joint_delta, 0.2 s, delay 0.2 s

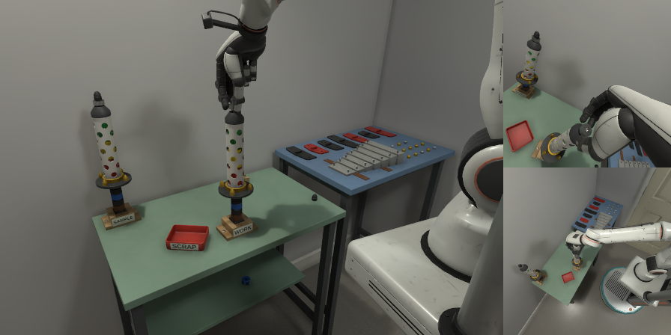R joints -34 3 105 -43 51 35, 574 278 1118, 0 -2 -100, 100 2 0, 29, tips 22 41 176, 34 91 178, 9 90 177, -13 60 80, -32 59 72. Torso joints 526. Base. Camera -230 553 1330, 84 -34 -42, -38 -93 0

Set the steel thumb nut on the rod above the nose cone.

R575481521803387072499t500500500i500500500m500500500r499500501l501500501 B500500500
